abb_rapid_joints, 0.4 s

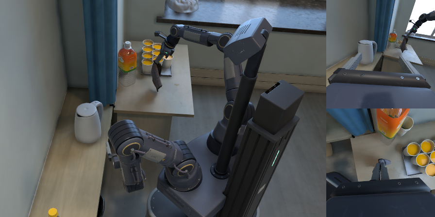R joints 22 48 24 58 -21 58 137, 674 -295 228, 33 27 -90, 63 -78 0, 3. L joints 71 25 0 145 81 78 -6, 321 267 239, 88 -48 -7, -48 -88 4, 110. Torso joints 170. Camera -473 954 1403, 48 -56 -67, -71 -70 9
T_ROB_R: MoveAbsJ [22.4,48.4,23.9,57.6,-21.4,57.5,136.8], vmax, fine, tool0;
T_ROB_R: g_MoveTo 3.1;
T_ROB_L: MoveAbsJ [71.0,25.3,0.3,145.4,81.3,77.9,-6.3], vmax, fine, tool0;
T_ROB_L: g_MoveTo 110.0;
Set_torso [170.2];

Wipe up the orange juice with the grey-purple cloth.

T_ROB_R: MoveAbsJ [16.6,51.1,24.8,50.3,-21.7,66.3,132.2], vmax, fine, tool0;
T_ROB_R: g_MoveTo 0.0;
